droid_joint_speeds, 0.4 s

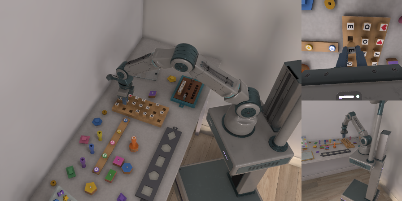R joints 20 50 -18 85 18 47 -15, 564 -307 90, 0 -1 -100, -48 -88 1, 18. Torso joints 575. Base. Camera 772 821 1413, -19 -63 -75, -97 24 5

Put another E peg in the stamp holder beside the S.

[0.36, -0.32, 0.17, 0.50, -0.20, -0.23, -0.90, 1.00, 0.000, 0.000, 0.000, 0.000]
